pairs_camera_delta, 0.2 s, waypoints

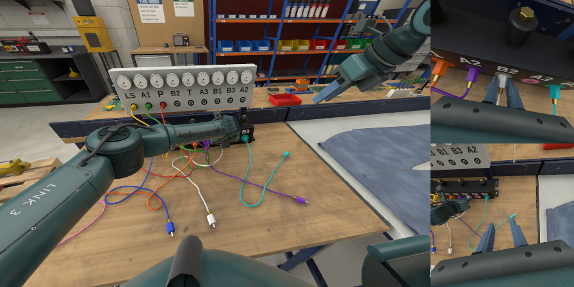R 305 -129 403, -20 35 92, 92 -26 30, 32. L 27 -7 661, -8 21 97, 99 -11 11, 18. Base. Camera 456, 0 -77 -63

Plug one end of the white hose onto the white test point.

R: position x=+0 y=+0 z=-1 rotation rx=-0.2 ry=-0.2 rz=-0.3 | L: position x=+0 y=+1 z=-4 rotation rx=-0.2 ry=-0.2 rz=+0.0 grip=-18 | base forward=-1 left=+0 turn_left=+0.0
